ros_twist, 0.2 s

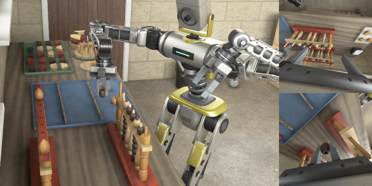R 407 -199 207, 19 19 -96, -58 81 4, 26. L 367 274 395, 41 -34 -85, 64 77 0, 110. Base. Camera 1392 913 918, -67 -61 -43, -69 72 6

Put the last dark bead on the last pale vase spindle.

right_twist: {linear: {x: -0.017, y: 0.205, z: 0.155}, angular: {x: -0.08, y: -0.03, z: -0.52}}
right_gripper: {position: 0.000}
left_twist: {linear: {x: 0.000, y: 0.000, z: 0.000}, angular: {x: 0.00, y: 0.00, z: 0.00}}
left_gripper: {position: 0.110}
cmd_vel: {linear: {x: 0.000, y: 0.000}, angular: {z: 0.00}}
